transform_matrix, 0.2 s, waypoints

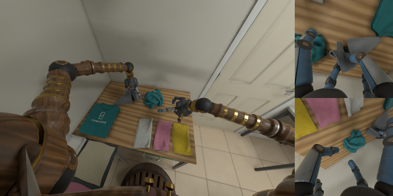R 608 -118 1022, 47 37 -80, 74 33 58, 50, tips 0 -35 179, 146 0 158, 0 35 179, -144 0 160. L 776 290 956, 1 0 -100, -82 57 0, 5, tips 0 14 179, 115 0 177, 0 -11 180, -116 0 177. Base. Head 11 49. Camera 115 14 1673, 64 12 -76, 18 -98 0
right matrix: -0.482 0.743 0.465 0.608 0.868 0.331 0.371 -0.118 0.121 0.582 -0.804 1.022; gripper: 0.050; thumb: 0.000 -0.035 0.179; index: 0.146 0.000 0.158; middle: 0.000 0.035 0.179; ring: -0.144 0.000 0.160
left matrix: -0.572 -0.820 0.007 0.776 -0.820 0.572 0.003 0.290 -0.006 -0.003 -1.000 0.956; gripper: 0.005; thumb: 0.000 0.014 0.179; index: 0.115 0.000 0.177; middle: 0.000 -0.011 0.180; ring: -0.116 0.000 0.177
base: 0.000 0.000 0.000
head: 0.184 0.855

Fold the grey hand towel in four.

right matrix: -0.578 0.649 0.495 0.606 0.815 0.421 0.399 -0.117 0.050 0.634 -0.772 1.023; thumb: 0.000 -0.034 0.179; index: 0.146 0.000 0.157; ring: -0.147 0.000 0.157
left matrix: -0.572 -0.820 0.001 0.774 -0.820 0.572 0.002 0.288 -0.003 0.000 -1.000 0.990; gripper: 0.000; thumb: 0.000 -0.001 0.170; middle: 0.000 0.014 0.165; ring: -0.115 0.000 0.177
